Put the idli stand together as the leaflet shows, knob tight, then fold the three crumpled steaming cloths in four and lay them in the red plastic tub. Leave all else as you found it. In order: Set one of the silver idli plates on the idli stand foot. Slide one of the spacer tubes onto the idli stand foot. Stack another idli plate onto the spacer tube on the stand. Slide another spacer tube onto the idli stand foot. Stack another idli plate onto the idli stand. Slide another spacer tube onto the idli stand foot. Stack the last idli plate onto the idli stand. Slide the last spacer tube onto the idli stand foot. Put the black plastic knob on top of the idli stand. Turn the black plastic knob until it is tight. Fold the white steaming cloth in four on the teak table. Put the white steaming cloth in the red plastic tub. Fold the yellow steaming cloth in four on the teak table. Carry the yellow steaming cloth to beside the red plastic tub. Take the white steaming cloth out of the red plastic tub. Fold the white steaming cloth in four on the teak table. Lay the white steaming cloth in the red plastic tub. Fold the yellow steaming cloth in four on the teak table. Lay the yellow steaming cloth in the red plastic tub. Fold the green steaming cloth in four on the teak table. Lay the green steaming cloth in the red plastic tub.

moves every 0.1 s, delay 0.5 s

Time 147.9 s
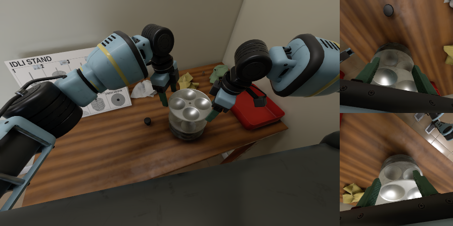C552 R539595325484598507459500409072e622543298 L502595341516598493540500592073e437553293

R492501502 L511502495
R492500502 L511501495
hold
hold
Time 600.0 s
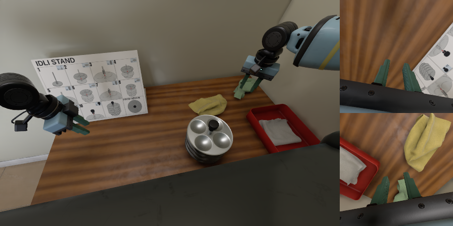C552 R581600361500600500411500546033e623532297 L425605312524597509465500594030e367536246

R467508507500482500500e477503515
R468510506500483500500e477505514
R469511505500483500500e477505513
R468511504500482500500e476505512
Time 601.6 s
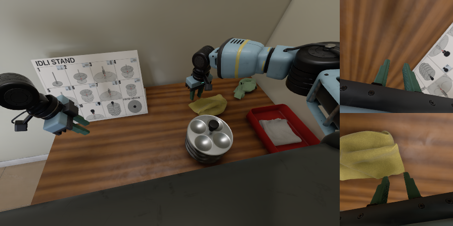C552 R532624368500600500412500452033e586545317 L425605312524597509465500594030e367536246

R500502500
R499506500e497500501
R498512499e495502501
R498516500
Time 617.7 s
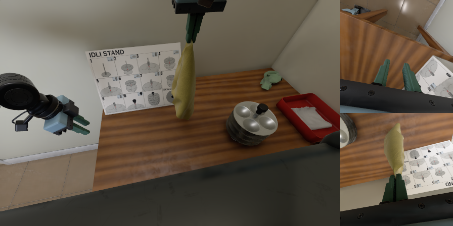C552 R515543349496598520402499481002e588503308 L425606312524597509465500594030e367536247

hold
hold
hold
hold
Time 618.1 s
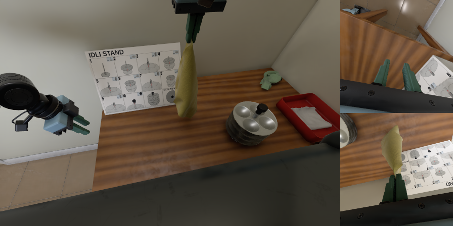C552 R515543349496598520402499481002e588503308 L425606312524597509465500594030e367536247

hold
hold
hold
hold
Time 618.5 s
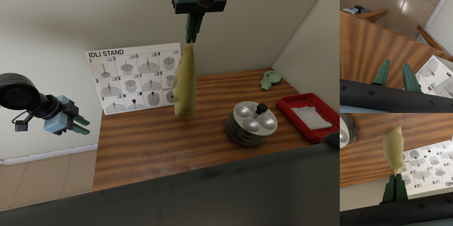C552 R515543349496598520402499481002e588503308 L425606312524597509465500594030e367536247

hold
hold
hold
hold
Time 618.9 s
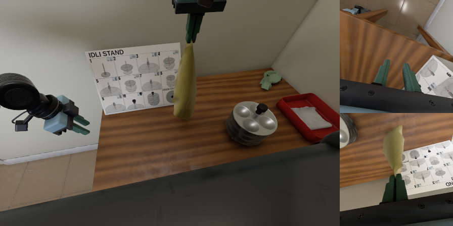C552 R515543349496598520402499481002e588503308 L425606312524597509465500594030e367536247

hold
hold
hold
hold
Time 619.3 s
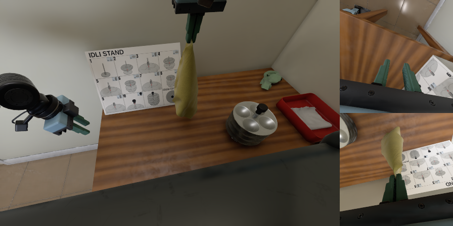C552 R515543349496598520402499481002e588503308 L425606312524597509465500594030e367536247

hold
hold
hold
hold
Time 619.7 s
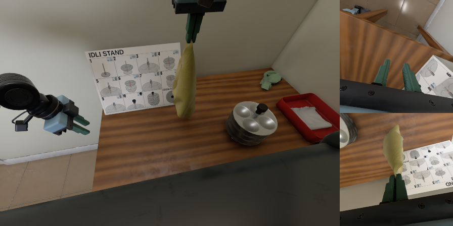C552 R515543349496598520402499481002e588503308 L425606312524597509465500594030e367536247

hold
hold
hold
hold
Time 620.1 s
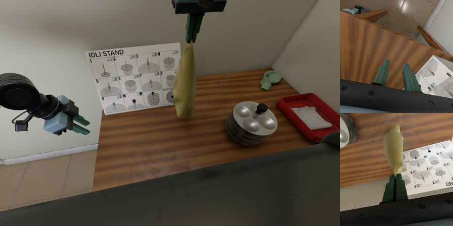C552 R515543349496598520402499481002e588503308 L425606312524597509465500594030e367536247

hold
hold
hold
hold
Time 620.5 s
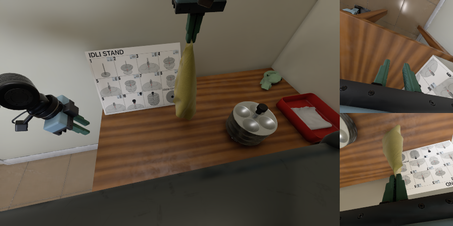C552 R515543349496598520402499481002e588503308 L425606312524597509465500594030e367536247

hold
hold
hold
hold
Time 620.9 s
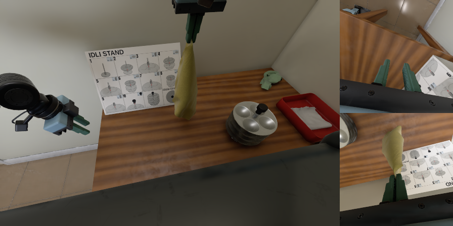C552 R515543349496598520402499481002e588503308 L425606312524597509465500594030e367536247

hold
L506498503501500496500
L512496507503501492500
L518494510504501488500
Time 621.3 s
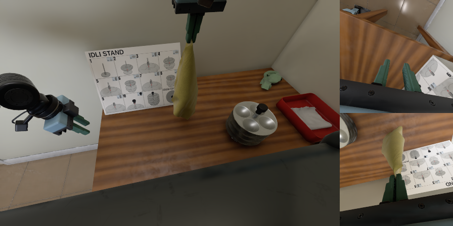C552 R515543349496598520402499481002e588503308 L425606312524597509465500594030e367536247

L522494511505501485500
L526494513506502484500
L528495514506502484500
L530495515506502483500e504511507
L531496516506501482500e505513508
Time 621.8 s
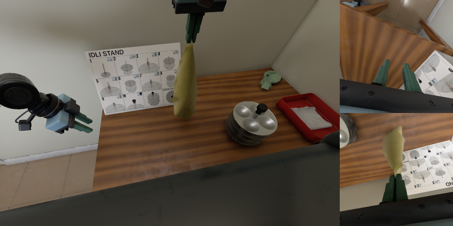C552 R515543349496598520402499481002e588503308 L430604314535593512466500594030e367537247

L531496516506501483500
L532498515505501483500
L534498516505501482500
L535500517506501482500
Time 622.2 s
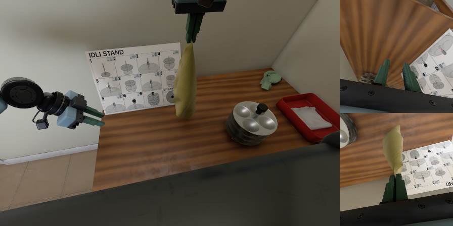C552 R515543349496598520402499481002e588503308 L442602321557580519469500595030e368542249

L536501518506501483500e517531515
L537502518505501483500e520533516
L534503517505501485500
L530504514504501487500
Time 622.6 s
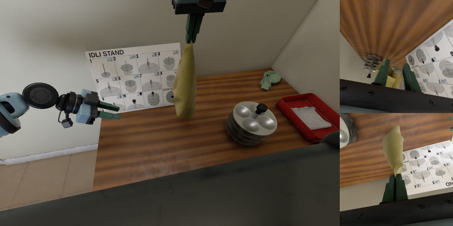C552 R515543349496598520402499481002e588504308 L457601328576561523470501595030e371552254

L524502511503501489500
L518502508502500492500
L509501504
L503500501501500499500
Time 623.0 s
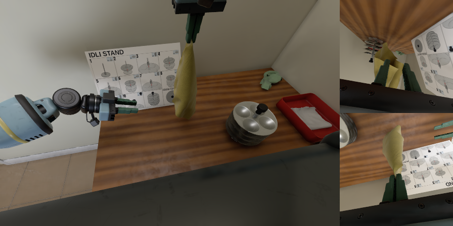C552 R515543349496598520402500481002e588503308 L473601336589538526472500596030e380566260

hold
hold
hold
hold
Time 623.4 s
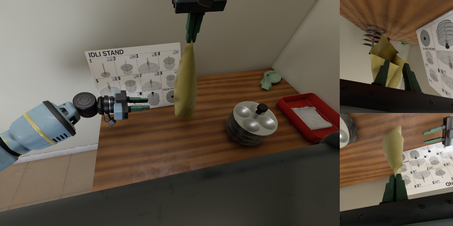C552 R515543349496598520402499481002e588503308 L481602339593526526473500596030e387575262

hold
hold
hold
R500500499500497500500
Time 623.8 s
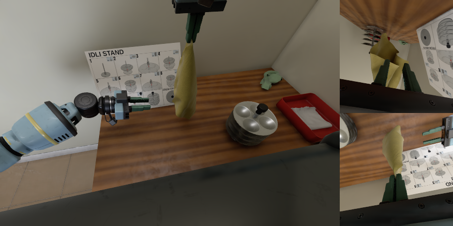C552 R515543349496598520402499481002e588503308 L481602340593526526473500596030e387576262

R500500498500495499500
R499500497500493498500
R499500496500490498500
R499500496500489498500
R499500496500489498500
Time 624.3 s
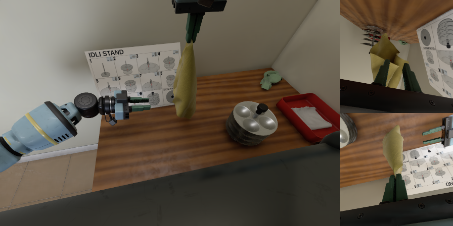C552 R515543348495598520402499479002e589504308 L481602339593526526473500596030e387576262

R499501495500489498500
R499501495500489497500
R499500496500489497500
R499500496500489498500
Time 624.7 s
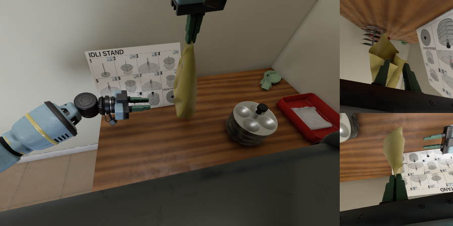C552 R515543347495598519406502466002e589504308 L481602339593526526473500596030e387576262

R499500495500490498500e500498499
R499500495500489498500e501497498
R499499495500489498500
R499500496500489498500
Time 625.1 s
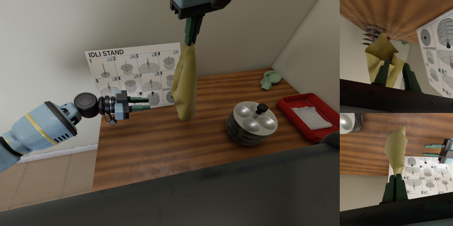C552 R515543345496598518413506450002e588505309 L481602339593526526473500596030e387576262

R499500496500489498500
R499501496500489498500
R499500496500490498500
R500500496500492498500
